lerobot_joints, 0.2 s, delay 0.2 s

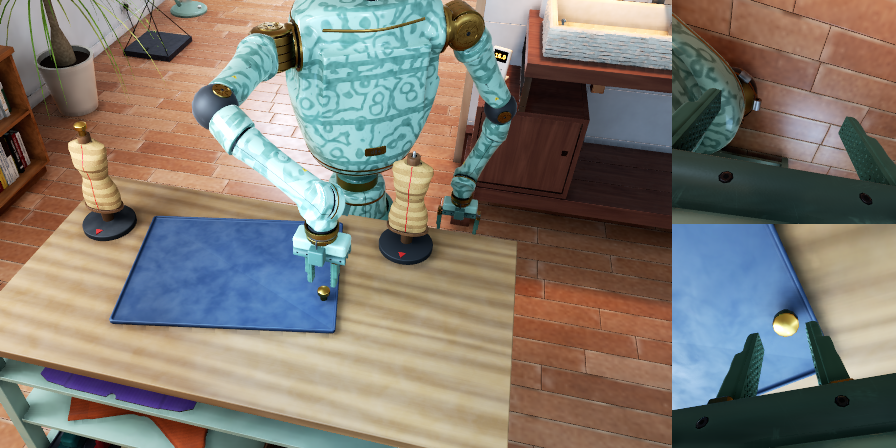R joints 103 37 -118 83 -104 78 -126, 541 -249 909, 0 0 -100, 55 84 0, 40. L joints 8 37 -103 54 -18 -22 100, 12 359 462, 0 0 -100, 47 88 0, 110. Torso joints 337. Base. Camera 1453 -477 1862, -73 21 -65, 27 96 0
{"right_j1.pos": 102.6, "right_j2.pos": 37.1, "right_j3.pos": -118.1, "right_j4.pos": 83.1, "right_j5.pos": -104.2, "right_j6.pos": 78.3, "right_j7.pos": -125.8, "right_grip.pos": 37, "left_j1.pos": 7.5, "left_j2.pos": 37.4, "left_j3.pos": -103.3, "left_j4.pos": 54.0, "left_j5.pos": -18.0, "left_j6.pos": -21.5, "left_j7.pos": 100.1, "left_grip.pos": 100, "t1.pos": 337.2, "forward.pos": 0.0, "left.pos": 0.0, "turn_left.pos": 0.0}

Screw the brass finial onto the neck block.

{"right_j1.pos": 98.3, "right_j2.pos": 35.6, "right_j3.pos": -118.0, "right_j4.pos": 80.0, "right_j5.pos": -104.7, "right_j6.pos": 74.9, "right_j7.pos": -125.2, "right_grip.pos": 37, "left_j1.pos": 7.5, "left_j2.pos": 37.4, "left_j3.pos": -103.3, "left_j4.pos": 54.1, "left_j5.pos": -17.9, "left_j6.pos": -21.6, "left_j7.pos": 100.1, "left_grip.pos": 100, "t1.pos": 337.2, "forward.pos": 0.0, "left.pos": 0.0, "turn_left.pos": 0.0}
